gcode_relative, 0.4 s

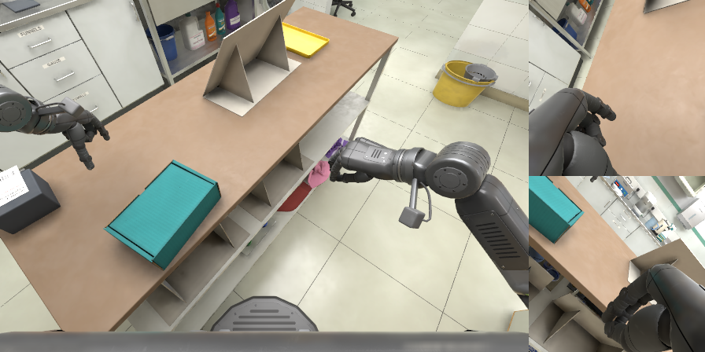R 383 -164 994, 28 19 -94, 50 81 31, 0, tips 15 42 124, 23 51 125, 6 50 125, -10 41 60, -22 41 55. L 463 405 995, -10 -5 -99, -99 -3 10, 58, tips 15 4 125, 15 -96 126, 6 -43 74, -10 -40 66, -21 -39 60. Base. Head 0 55. Camera 64 1 1454, 57 0 -82, 0 -100 0

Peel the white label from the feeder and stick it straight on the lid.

T2 G91 G1 X19.6 Y88.6 Z-5.0 A-0.4 B4.3 C11.6 S53.2
T2 M100 (thumb) 0.0 -4.0 -0.2
T2 M100 (index) 0.1 3.6 -0.3
T2 M100 (middle) 0.0 0.0 1.2
T2 M100 (ring) -0.9 -0.6 0.0
T2 M100 (little) 0.2 -0.3 0.1
